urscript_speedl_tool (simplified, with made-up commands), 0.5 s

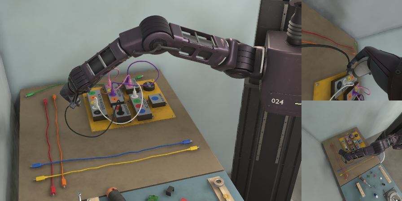R -270 726 1097, 19 90 39, -88 -2 48, 2, tips 12 29 104, 13 49 106, 6 38 53, -8 36 47, -18 35 42. Base. Camera 829, -1 55 84, 100 1 0

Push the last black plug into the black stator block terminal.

speedl(in_tool([-0.040, -0.003, -0.049, 0.20, 0.37, 0.58]), a=5)
rq_move(255)
set_thumb([0.000, 0.000, 0.000])
set_index([0.000, 0.000, 0.000])
set_middle([0.000, 0.000, 0.000])
set_ring([0.000, 0.000, 0.000])
set_little([0.000, 0.000, 0.000])
set_base([0.000, 0.000, 0.000])
